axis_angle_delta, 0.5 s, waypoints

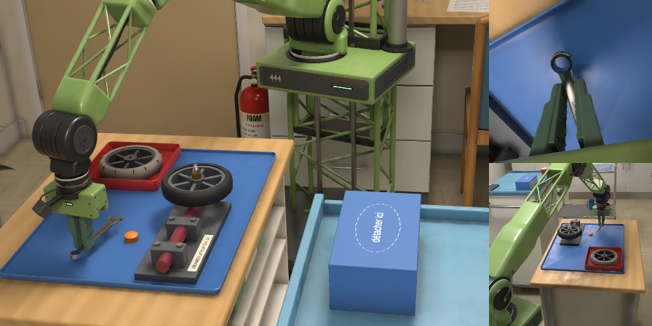R 1067 -1 770, 0 1 -100, 13 -99 -1, 12. Base. Camera 2040 1010 1600, -75 -49 -44, -52 85 -6

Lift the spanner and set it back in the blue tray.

position: 0.3 0.0 -2.7; rotation: 0.01 -0.01 1.00 9.9; gripper: 2.2
base: 0.0 0.0 0.0
